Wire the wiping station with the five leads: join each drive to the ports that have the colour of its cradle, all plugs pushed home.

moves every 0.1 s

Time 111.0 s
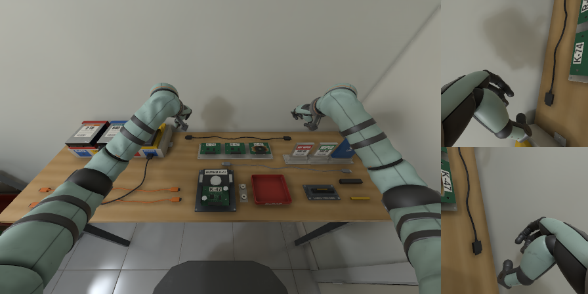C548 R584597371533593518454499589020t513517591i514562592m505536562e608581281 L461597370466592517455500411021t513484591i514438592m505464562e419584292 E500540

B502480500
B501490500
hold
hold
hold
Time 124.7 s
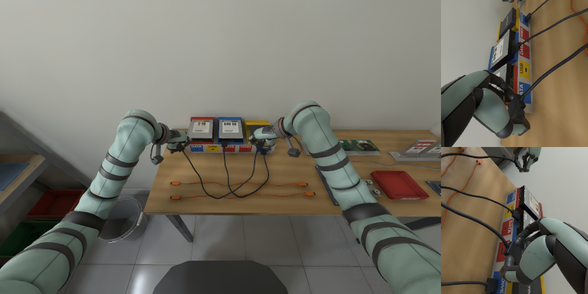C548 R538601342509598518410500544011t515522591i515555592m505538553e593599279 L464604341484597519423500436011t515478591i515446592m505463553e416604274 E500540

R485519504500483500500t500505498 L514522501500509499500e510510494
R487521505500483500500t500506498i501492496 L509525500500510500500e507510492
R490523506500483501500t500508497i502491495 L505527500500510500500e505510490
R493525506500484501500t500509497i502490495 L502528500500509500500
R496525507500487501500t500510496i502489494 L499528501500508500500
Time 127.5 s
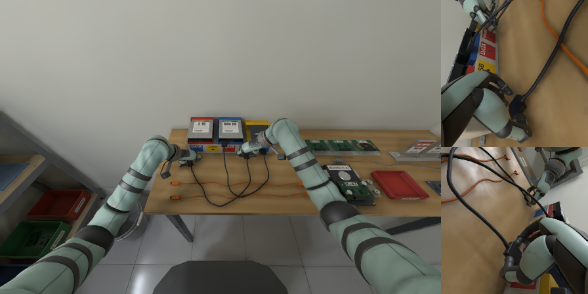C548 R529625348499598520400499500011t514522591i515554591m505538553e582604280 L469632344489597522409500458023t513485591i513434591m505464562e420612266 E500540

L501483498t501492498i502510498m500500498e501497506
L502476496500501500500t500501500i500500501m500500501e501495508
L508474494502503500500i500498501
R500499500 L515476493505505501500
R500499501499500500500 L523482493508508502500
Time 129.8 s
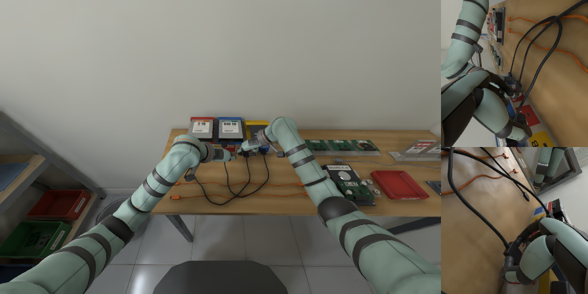C548 R529626351497598517400497499011t514522591i515554591m505538553e581602282 L503611337500579562400500500022t513485591i514437591m505464563e432611272 E500540

hold
L506500499501500500500t501495500i500505500
L514502499503500500500i501510500
R500499500501500500500 L525505499506500500500i501505500
R500499501 L534507499508500500500i500505500e513497505
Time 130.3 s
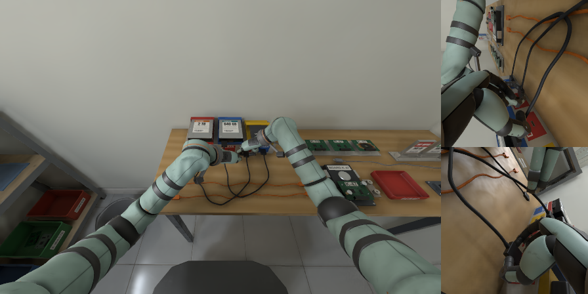C548 R529626351497598518400498499011t514522591i515554591m505538553e581602282 L512614338499575566400500500014t514480591i515444591m505464563e436612272 E500540

R500499501 L538509500509500500500t500498500i500503500e509491513
R499498501501500500500 L538510502508501500500t500498500e510488516
L532512506506501500500t500497500e508486518
R499498500 L523513511504500499500t500497500e505484518
L513513513502500499500t500498499i500503499m500500499e504487513
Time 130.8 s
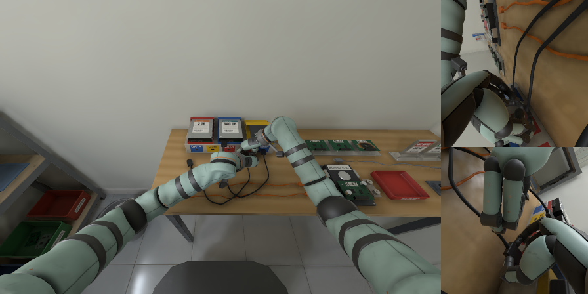C548 R529626352497598519400497499011t514522591i515554591m505538553e580602282 L528621342499567574400499500008t514476591i515447592m505464563e441606280 E500540

L506511513t500499500i500500501m500499500
L502509511t500498499i500502499
L500507509t501499500i500499500
L499504506
L499502503
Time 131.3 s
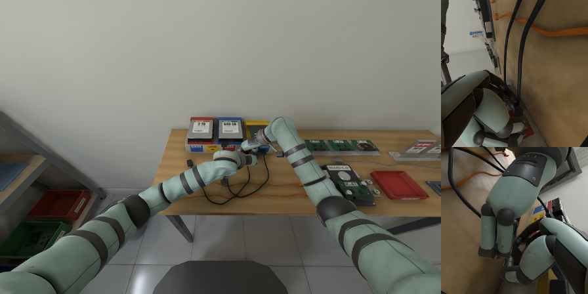C548 R529627352497598519400497499011t514522591i515554591m505538553e580602282 L530626347500567574400500500007t515475590i515447591m505463563e443604282 E500540

L499500501m500501500
hold
hold
R500498500500500499500 L500498500t500498500i500502500
R500498501 Lt499496500i500504500
R499498501501500499500 L499498501t500498499i500502499m500500499
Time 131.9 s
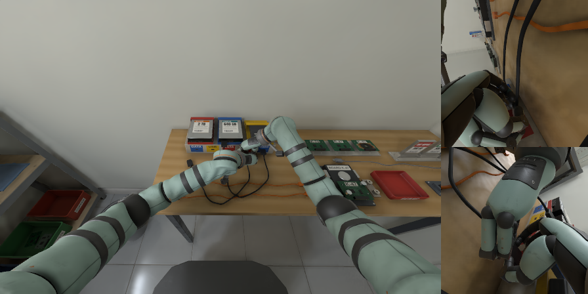C548 R529626353498598519400498499011t514522591i515554591m505538553e580602283 L530626348500567574400500500004t515473590i515449591m505464563e443603283 E500540

R499498501 L499498501t500499500i500502500m500499500
R499498502 L500498501t500501500i500501500
L500498501t501497498i501505498m500500499
R500498501t499505498 L499498502t500500501i500500501m499500500
Rt499506497i501493497 L499498503t500497499i500503499m500500499
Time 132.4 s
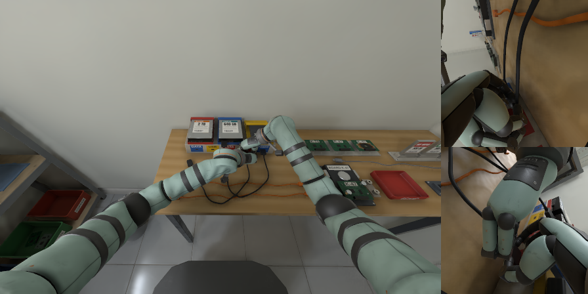C548 R529626354499598520400499499011t515522591i515554591m505538553e579601283 L530626349500567574400500500001t515471589i516452590m505463562e443602284 E500540

R500499501t499507497 L500499503t500500501i500499501m500500501
Rt500508496i502491496 L500499504t500498499i500502499m500500501
R499499502t500509496i502490495 L499499505t500500501i500499501
R499498502t500510496i502489495 L498499506
R499499502 L498499508i500497502
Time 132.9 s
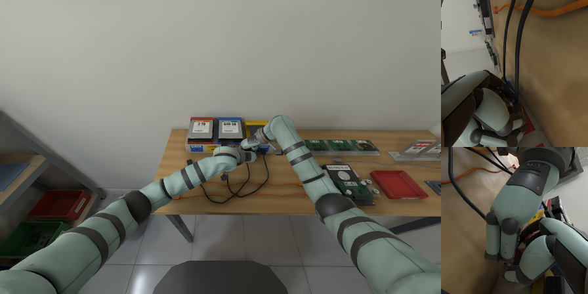C548 R529626355499598520400499499011t515522591i515554591m505538553e579601284 L530626352500567574400500500000t516469589i516453590m505463562e444601285 E500540

R499499503 L498500510t498501502i499497502
R500500503 L498501511
R500500503t500509496i502490495 L498502511t497501502
R499500503t500508497i501491496 L497502511t496502503i498496503
R497500502t500507497i501492496 L495501509
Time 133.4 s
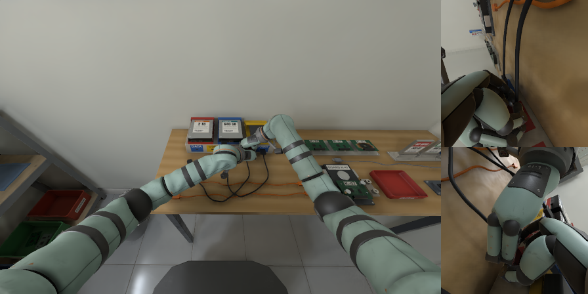C548 R529626356499598520400499499011t514522591i515554592m505538553e578600286 L530626354500567574400500500000t517469589i516453590m505463563e444600287 E500540

Rt499504498i500495497 L495500510t495502503i498495504
R498499502t499505498i501494497 L496499511t495503503
R499499502t500506497i502493496 L497499511t495504503i498495504
R500499502t500508497i502492496 L499500511t494504503i498495505
Rt500509496i502491495
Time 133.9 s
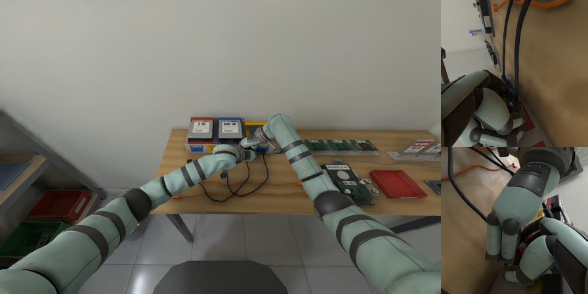C548 R529626357499598520400499499011t515522591i515554591m505538553e578600287 L530626354500567574400500501000t517468590i516453590m505463563e444600287 E500540

R499500502i501490495 L497501510t493505503i497494505
R499500501t500510496i501489495 L497500507i497493505
R499499500 L498499503t493505503
L499499501t493505503i497493505
R500499499 L499499499
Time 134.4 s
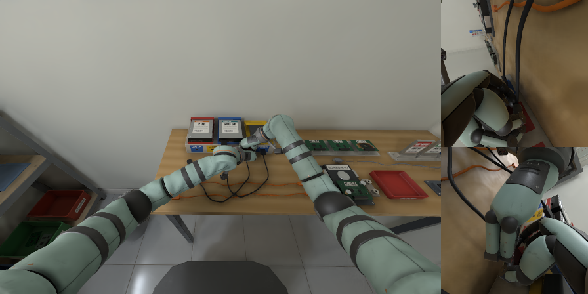C548 R529626356499598520400499499011t515522591i515554591m505538553e578600285 L530626353500567574400500500000t514470591i515451593m505463563e444601286 E500540

L499499500
Rt500509496i502491495 Li498496501
Rt500510496i502490495 Lt497504501
Rt499506497i501493497 Li499498500
Rt499504498i501495498 Lt498503501i499499500
Lt499503501i499500499
hold
Lt500502501i500501499
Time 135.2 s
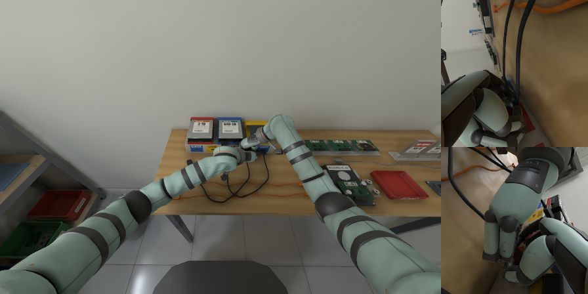C548 R529626355499598520400499499011t514522591i515555592m505538553e579600284 L530626352500567574400500500003t513471591i515448593m505463563e444601285 E500540

Li500502499
R499499499 Lt501499499i501504498
Lt501495497i501507496m500500498
Lt502493496i502508495m500500497
Lt501495497i501504497m500500498
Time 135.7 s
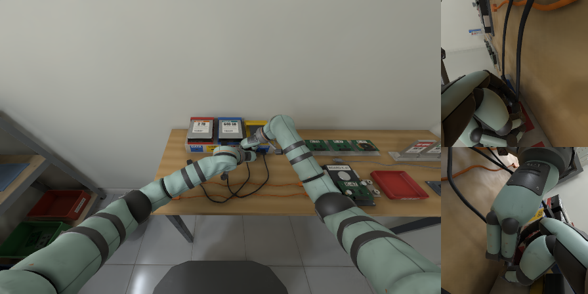C548 R529626355499598520400499499011t514522591i515555592m505538553e579600284 L529626352500567574400499500000t514468589i516454590m505463561e444601285 E500540

Ri501494497 Lt500505501i499495501m500500501
Rt500505498i501493497 Lt499513502i498487501
Rt500504498i501494497 Lt499514502i498485502m500500502
Lt499512501
Lt499508500
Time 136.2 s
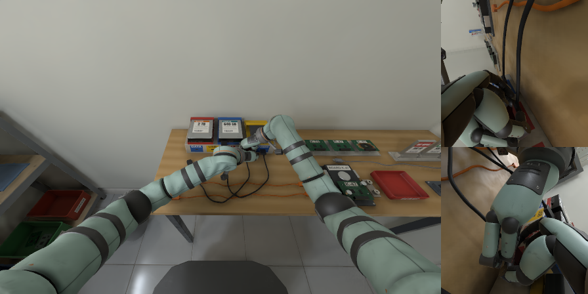C548 R529627355499598520400499499011t514522591i515555591m505538553e579600284 L530626352500567574400500500018t513482591i514439592m505463562e444601284 E500540

Lt500503500
hold
L499498498
L499498497t500499500
L499497495
L499494491
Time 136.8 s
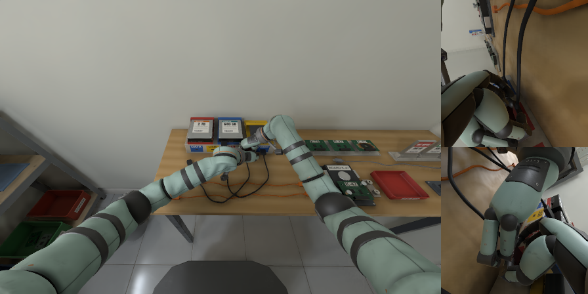C548 R529627355499598520400499499011t514522591i515555591m505538553e579600284 L529625351500567574400500500020t514484591i514438592m505463562e443602284 E500540

L498488486
L496481481
L491473479
L485465481499499500500
L478464486497498499500
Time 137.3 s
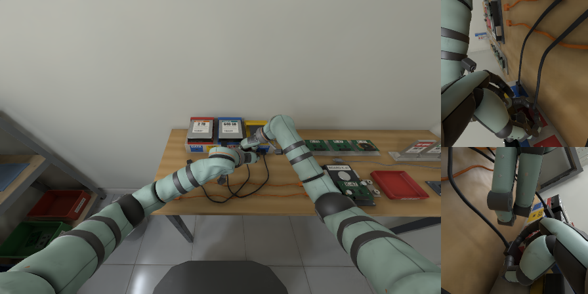C548 R529627355499598520400499499011t514522591i515555591m505538553e579600284 L526614342499567574400500499020t514483591i514438592m505463562e439603283 E500540

L470469492494496499500
L463477497491493498500
L457488500488491497500
L454495502486490497500
L452498504485489497500
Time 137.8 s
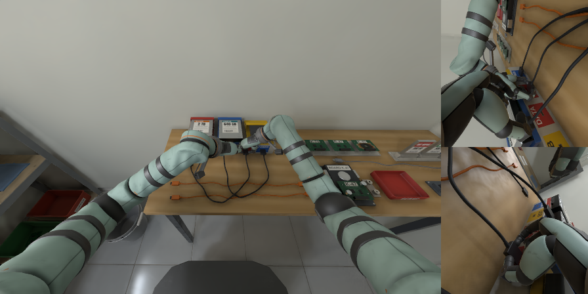C548 R529627355499598520400499499011t514522591i515555591m505538553e579600284 L505605339494580560401503486020t514483591i514438592m505463562e426600283 E500540

L452501505485489497500e474496494
Ri501493497 L452505505485489497500e475497493
Rt500506498i501492497 L453508506485489498500e475495492
Rt500507497i501491496 L453509507485489498500
Rt500508497 L458514507487490497500
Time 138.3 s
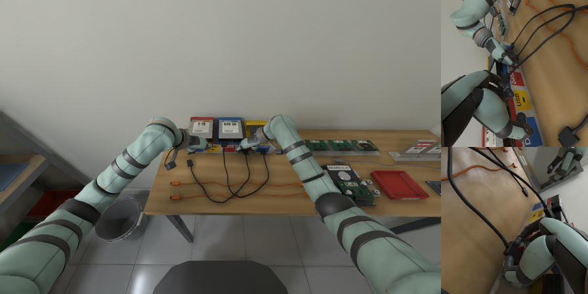C548 R529627355499598520400499499011t515522591i515554591m505538553e579600284 L479609342489594533406502465020t514483591i514438592m505463562e411597278 E500540

Rt500510496i502490495 L468521507490493498500
Ri502489495 L480523505494495499500
L491519503
R500499499 L498513501
L500505500500500501500
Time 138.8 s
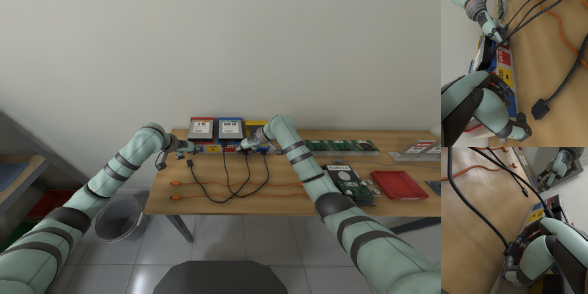C548 R529627355499598520400499499011t514522591i515554592m505538553e579600284 L469620344490597523409500458020t514483591i514438592m505463562e408600273 E500540

hold
Rt500508496i502491495 L500498499500500500500
Rt500510496i502490495
Rt500505498i501494498 L500500499
Rt499500500i499500500 L500503499500501500500
Rt500499500i500501500 L500508498500503500500
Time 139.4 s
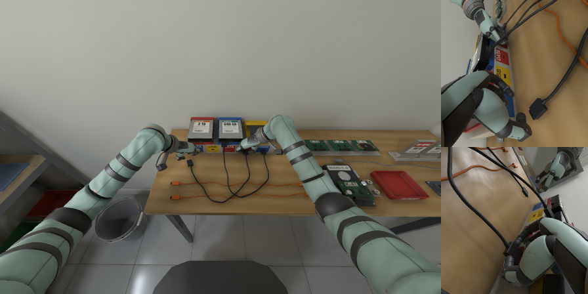C548 R529627355499598520400499499011t514522591i515554592m505538553e579600284 L469621344489597522409500458020t514483591i514438592m505463562e408600273 E500540

Rt500498500i500502500 L500515497500504500500
R500497499t500497500i500502500 L500518497500504500500e505510493
R500495499t499497500i499503500 L499517497500503499500
R501490499t499495500i499506500m500499504e497498503 L499513498500502499500
R502483497t499497500m500499506 L499509499
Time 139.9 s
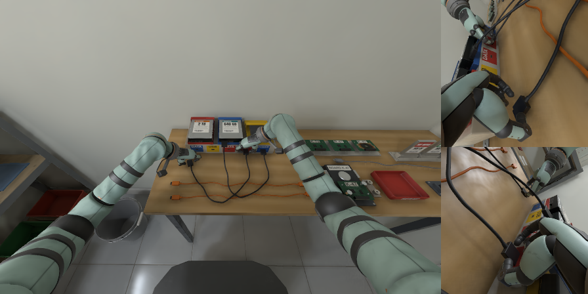C548 R529625355499598520400499499018t514518591i514559592m505537554e579600284 L469630343492597523407501464020t514483591i514438592m505463562e409604269 E500540

R500477494501500500500m500499507 L500506499
R496472491504500500500m500500505 L500503500
R488472487508500500500m500500504
R476476481512500500500 L500499499
R468479478515500500500
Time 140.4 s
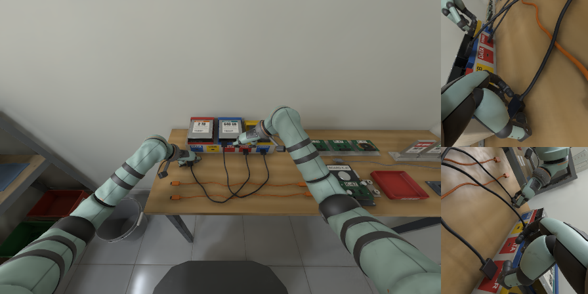C548 R526613351499596529400499499021t513516591i514562592m505536562e581601283 L469633344492597523407500464020t514483591i514438592m505463562e409605269 E500540

R465480477516500499500e486515490
R465482477516500499500e482515491 Li500499500
R466482478516500500500e482513492
R472485482514500500500e485509493
R481489487510500500500e489505496 Li499499500
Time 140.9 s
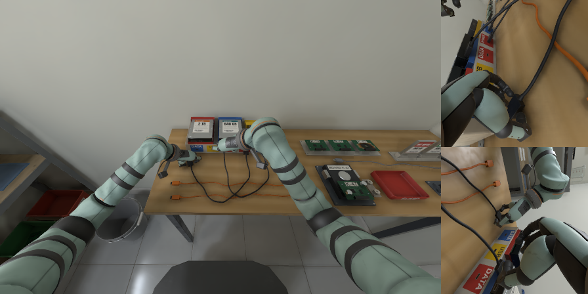C548 R507602340500583556400500500021t513516591i514562592m505536562e573608278 L469633344492597523407501464020t514483591i514438591m505463562e410605269 E500540

R490493492505500500500e493503498
hold
hold
hold
Li500500501
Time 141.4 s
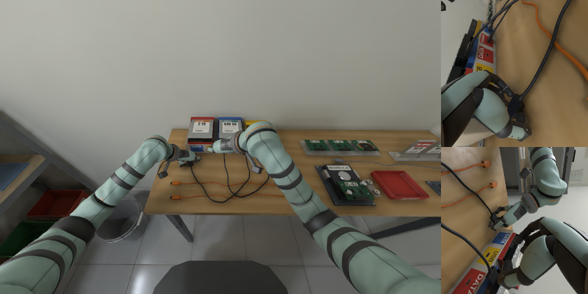C548 R503600337500579562400500500021t513516591i514562592m505536562e571609278 L469633344492597523407501464020t514483591i514438592m505463562e410605269 E500540

hold
hold
L501499499
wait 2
Lt500497500i500503500
Lt501495500i501505500
Li501505500
Li501505500
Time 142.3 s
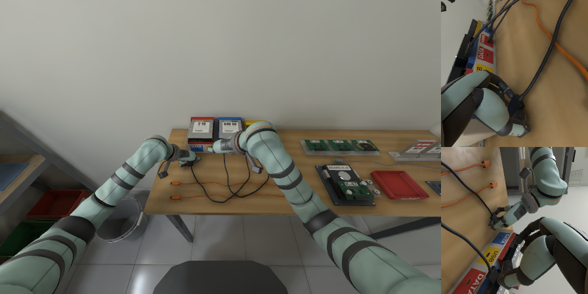C548 R503600337500579562400500500021t513516591i514562592m505536562e571609278 L469633344492597523407501464014t514479591i514442591m505463562e410605269 E500540

Lt500498500i500505500
Li500505500
Lt500501499i500502499
Lt500496498i501505498m500500498
Lt501491496i502508496m500500497
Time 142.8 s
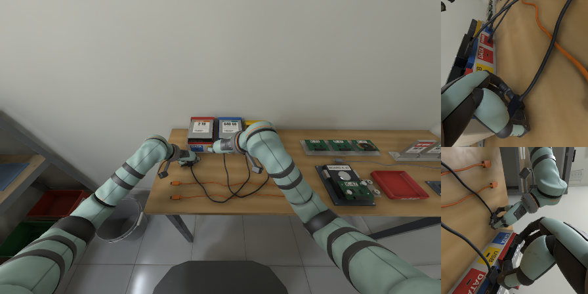C548 R503600337500579562400500500021t513516591i514562592m505536562e571609278 L469633344492597523407500464012t514479590i515445591m505463562e410605269 E500540

hold
L501498499t501491497i501509497m500500497
L501496499t500495498i500506498
L501493499t500496499i500505499m500500497
L501485500500502501500i501505498
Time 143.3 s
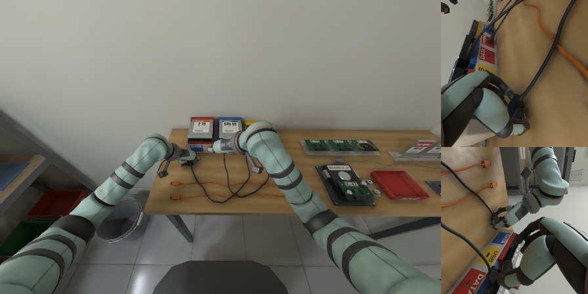C548 R503600337500579562400500500021t513516591i514562592m505536562e571608278 L469631344492597523406500465011t515477591i514445592m505463557e410604270 E500540

L501476500500504501500m500500497
R500499499 L503468500499506500500
R499499499 L504463501499508499500
R498500499 L505469503499511499500m500499498
R496502499 L505478505498513500500
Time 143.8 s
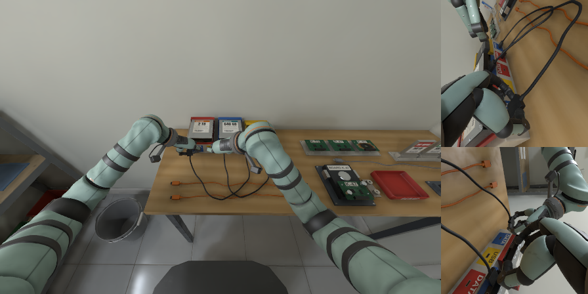C548 R502601337500579562400501500021t513516591i514562592m505536562e571609278 L471615345496597522402500480011t514478591i515445592m505463554e408595278 E500540

R494503499 L506487507498514500500e512489517
R493503499 L507493508498514500500
R495502499 L505496506499511500500t500495498i501507497
R497501498 L503496503499507500500t500494498i501508497
Lt500495498i501507497
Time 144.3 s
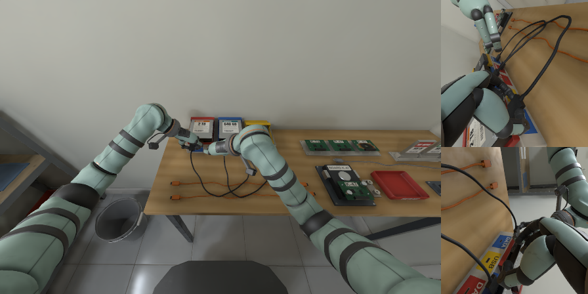C548 R499603337500579561400501500021t513516591i514562592m505536562e569609277 L474612348500598519400500500011t514478591i514445592m505462553e412590284 E500540

L501498499500501500500t500496498i501505498
hold
hold
hold
hold
R494499499502499500500t501506500i501495500 L500499499
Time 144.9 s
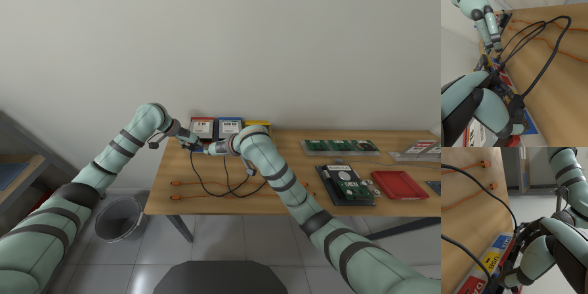C548 R499603337500579562400500500021t513516591i514562592m505536562e569609277 L474612348500598520400500500011t514477591i515445592m505462553e413590285 E500540

R486500500503499500500e497497504 L500500501
R475501500505500500500t501505499i501495500e494495507 L500500503501500500500
R466501500508500501500i500495500e490493509 L500500504
R461502501509500501500i500496500e490489513 L500500505501500499500
R462504502509500500500t500501500e490485516 L500500505502500499500
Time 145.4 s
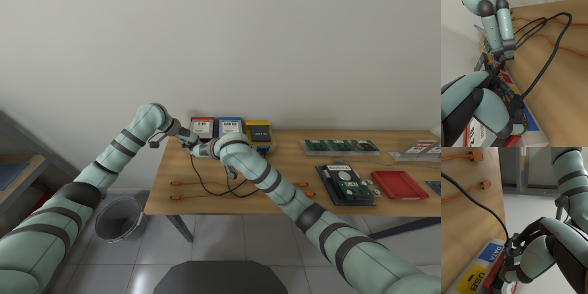C548 R484604338500571570400500499011t514522590i514555592m505536562e564606281 L473613351501598521400501500011t514477591i515445592m505462553e414590285 E500540

R470507506506499500500t500503500e492485515 L501500503
R478510511504499501500t500501500e495485514 L501500501
R487511513t500502499i501496498m500500499e500485514 L501499501
R495510513t500501500i500499500m500501500e503486512
R499509511t500502499i500498499e502490508
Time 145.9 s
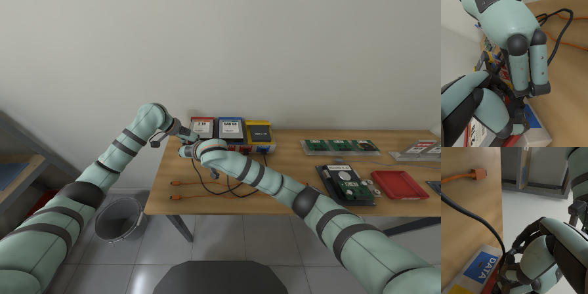C548 R473610344499567575400500499007t514525590i515552591m506536562e562598288 L474614352501598522400501500011t514477591i515445592m505462553e415590285 E500540

R501507509t500501501i499502501m500500501
R501504506
R501502503
hold
hold
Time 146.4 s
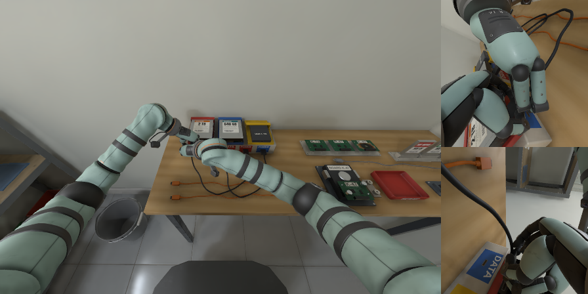C548 R473613348499567575400500499007t514526591i515554592m506536563e563597289 L473614352501598522400501500011t514477591i515445592m505462553e415590285 E500540

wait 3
R501498499
hold
hold
R501498499t500502500i500497500 L501498499
R501498499500501499500t501503499i501497499m500500499 L501498500500499500500
R501498500t500502500i500498500 L501498501
R501498501t500501499i500498499 L501498501
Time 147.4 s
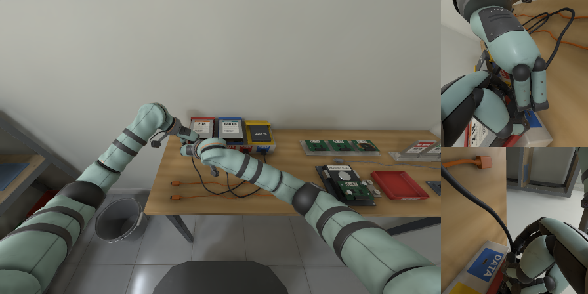C548 R474613348500567575400501500003t515528591i515551592m506536562e562597289 L474614353501598522400501499011t515477591i515445592m505462553e415590286 E500540

R501498501t500504498i501495498m500500498 L501498501
R501498501t500502500i500498500m500500501 L500498501
R500498502t500502499i500497499m499500500 L500498501i501506497
R500498503t500499501i500501501m500500501 Lt499495498i501508496
R501499503t500501500i500498500 L501499501t499494498
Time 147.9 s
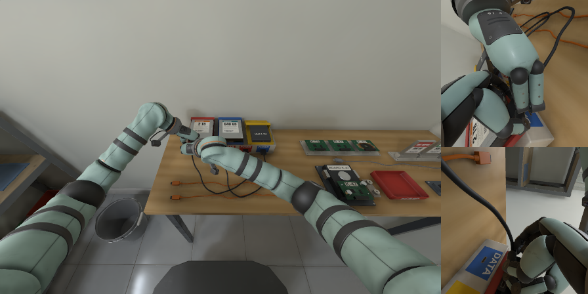C548 R473613350500567574400501500000t515530590i515548591m505536562e562596290 L474614354501598522400501499011t515477591i515445591m505462553e415590286 E500540

R501499504t501505498i501495498m500500498 Lt500492497i502509495
R501499505t500500501i500501501m500500501 L500499501t500491496i502510495
R502499506 L500499502t500490496i502511495
R503499507 L501499502
R503500509t499498501i499503502 L501499502
